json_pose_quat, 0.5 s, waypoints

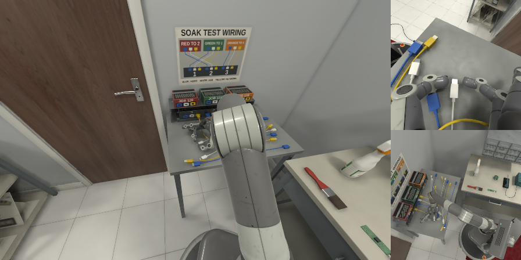R 508 328 13, -44 47 -76, 64 76 10, 28, tips 0 -27 158, 30 124 157, 0 24 160, -30 125 157. Base. Head 17 41. Camera 37 207 559, 71 20 -67, 28 -96 2
{"arm": {"position": [0.508, 0.328, 0.013], "rotation": [0.305, -0.306, -0.888, -0.161], "gripper": 0.028, "thumb": [0.000, -0.027, 0.158], "index": [0.030, 0.124, 0.157], "middle": [0.000, 0.024, 0.160], "ring": [-0.030, 0.125, 0.157]}, "base": [0.000, 0.000, 0.000], "head": [0.289, 0.721]}

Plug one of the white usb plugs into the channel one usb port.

{"arm": {"position": [0.529, 0.309, 0.010], "rotation": [0.305, -0.305, -0.888, -0.161], "gripper": 0.027}}
